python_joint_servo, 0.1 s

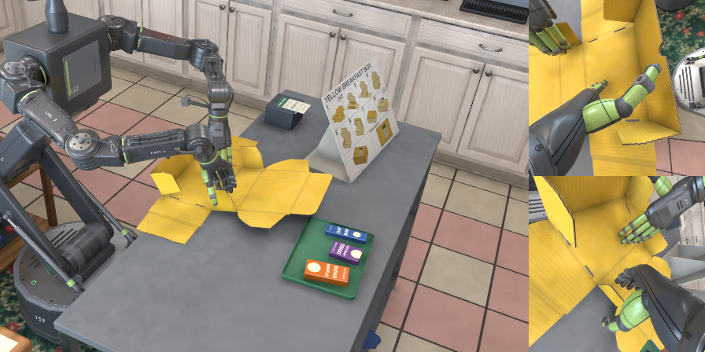R joints 73 16 -61 56 76 -78 -80, 634 -95 885, 40 -20 -89, -23 92 -31, 72, tips 15 3 124, 21 90 125, 4 90 125, -13 91 122, -28 93 108. L joints 77 31 -80 87 79 -85 -3, 487 133 861, -25 41 -87, -47 74 48, 94, tips 116 -43 47, 27 -145 95, 4 -158 96, -18 -145 97, -38 -123 85. Torso joints 375. Base. Camera 1255 -1318 1946, -30 76 -58, 90 42 8
right.servo_j([1.281, 0.287, -1.062, 0.985, 1.335, -1.361, -1.398])
right.gripper.move(0.072)
right.move_thumb(0.015, 0.003, 0.124)
right.move_index(0.021, 0.090, 0.125)
right.move_middle(0.004, 0.090, 0.125)
right.move_ring(-0.013, 0.091, 0.122)
right.move_little(-0.028, 0.093, 0.108)
left.servo_j([1.344, 0.545, -1.396, 1.527, 1.374, -1.476, -0.048])
left.gripper.move(0.094)
left.move_thumb(0.116, -0.043, 0.047)
left.move_index(0.027, -0.145, 0.095)
left.move_middle(0.004, -0.158, 0.096)
left.move_ring(-0.018, -0.145, 0.097)
left.move_little(-0.038, -0.123, 0.085)
torso.move(0.375)
base.move(0.000, 0.000, 0.000)

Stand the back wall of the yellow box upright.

right.servo_j([1.283, 0.285, -1.062, 0.980, 1.335, -1.361, -1.400])
right.gripper.move(0.050)
right.move_thumb(0.015, 0.021, 0.124)
right.move_index(0.021, 0.074, 0.125)
right.move_middle(0.004, 0.077, 0.125)
right.move_ring(-0.013, 0.102, 0.121)
right.move_little(-0.028, 0.102, 0.104)
left.servo_j([1.347, 0.512, -1.424, 1.478, 1.380, -1.521, -0.059])
left.gripper.move(0.079)
left.move_middle(0.005, -0.146, 0.110)
left.move_ring(-0.018, -0.145, 0.096)
left.move_little(-0.038, -0.124, 0.084)
